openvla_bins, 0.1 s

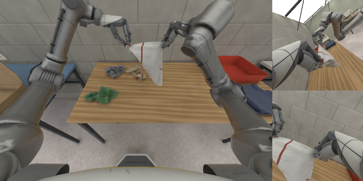R 149 -248 482, -29 29 91, 2 -95 31, 0, tips 17 42 135, 26 53 135, 8 51 134, -11 51 131. L -48 -253 479, 43 57 70, -90 33 28, 0, tips 17 -39 135, 26 -54 136, 9 -55 137, -12 -51 131. Base. Head 0 49. Camera 623, 0 -66 -75

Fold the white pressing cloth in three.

128 128 128 128 128 128 1 128 128 128 128 128 128 128 128 128 128 128 128 128 128 128 128 128 128 0 128 128 128 128 128 128 128 128 128 128 128 128 128 128 128 128 128
